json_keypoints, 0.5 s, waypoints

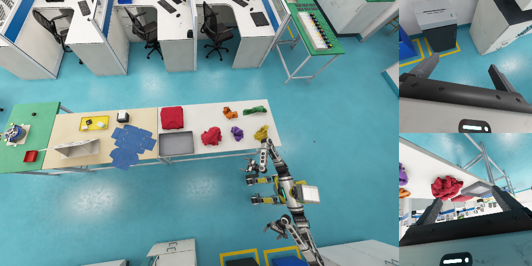R 413 -334 265, 57 -44 -69, 61 79 0, 110. L 346 281 314, 43 61 -67, 82 -58 0, 110. Base. Camera 928 -227 1682, -9 -33 -94, -99 16 4
{"right": {"points": [344.8, -281.1, 348.1, 373.5, -385.4, 264.8, 453.1, -282.6, 265.2]}, "left": {"points": [294.8, 208.4, 393.8, 399.4, 243.9, 313.6, 293.2, 318.8, 313.5]}, "base": [0.0, 0.0, 0.000]}

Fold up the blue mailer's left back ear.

{"right": {"points": [344.3, -280.5, 347.8, 373.1, -384.8, 264.6, 452.8, -282.1, 264.9]}, "left": {"points": [294.0, 209.2, 394.5, 398.7, 244.6, 314.5, 292.5, 319.6, 314.2]}, "base": [56.0, -2.0, -0.066]}
